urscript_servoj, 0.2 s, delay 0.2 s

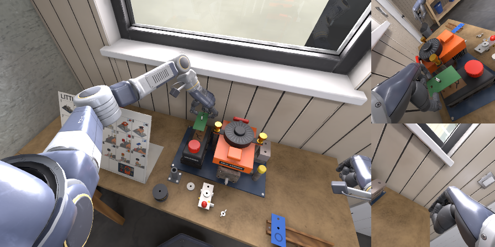R joints 98 67 -106 116 18 -37 52, 483 -365 188, 41 -6 -91, 91 -10 41, 0, tips 21 44 80, 17 48 125, 6 44 74, -10 40 66, -22 38 60. L joints 24 76 -80 46 109 -77 -77, 594 112 162, 0 0 -100, 5 100 0, 25, tips 17 -19 107, 17 -74 108, 6 -45 63, -10 -43 56, -22 -41 51. Torso joints 621. Base. Camera 107 24 690, 61 21 -76, 32 -95 0
servoj([1.7189, 1.1712, -1.8577, 2.0245, 0.3068, -0.6474, 0.9096]) # right
rq_move(255) # right
set_thumb([0.021, 0.044, 0.080]) # right
set_index([0.017, 0.048, 0.125]) # right
set_middle([0.006, 0.044, 0.074]) # right
set_ring([-0.010, 0.040, 0.066]) # right
set_little([-0.022, 0.038, 0.060]) # right
servoj([0.4252, 1.3333, -1.4009, 0.7972, 1.9072, -1.3455, -1.3480]) # left
rq_move(188) # left
set_thumb([0.017, -0.019, 0.107]) # left
set_index([0.017, -0.074, 0.108]) # left
set_middle([0.006, -0.045, 0.063]) # left
set_ring([-0.010, -0.043, 0.056]) # left
set_little([-0.022, -0.041, 0.051]) # left
set_torso([0.621])
set_base([0.000, 0.000, 0.0000])

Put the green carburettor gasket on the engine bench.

servoj([1.7188, 1.1723, -1.8569, 2.0254, 0.3079, -0.6482, 0.9098]) # right
set_middle([0.006, 0.044, 0.075]) # right
servoj([0.4400, 1.3888, -1.3674, 0.8372, 1.9135, -1.3965, -1.2905]) # left
rq_move(227) # left
set_thumb([0.017, -0.030, 0.104]) # left
set_index([0.018, -0.063, 0.104]) # left
set_ring([-0.011, -0.043, 0.056]) # left
